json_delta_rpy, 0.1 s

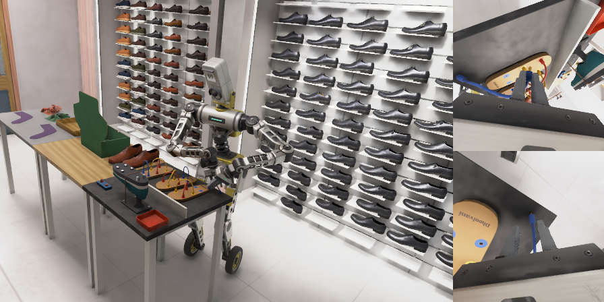R 310 146 56, -6 30 -95, -49 82 29, 33. L 437 165 113, 19 -66 -73, 69 -44 58, 12. Base. Camera 1879 913 944, -85 -39 -36, -45 89 10

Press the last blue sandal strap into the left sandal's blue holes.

{"right": {"position": {"x": -1.2, "y": 5.0, "z": -8.0}, "rotation": {"roll": 0.0, "pitch": 0.8, "yaw": 0.0}}, "left": {"grip": 0.00}}
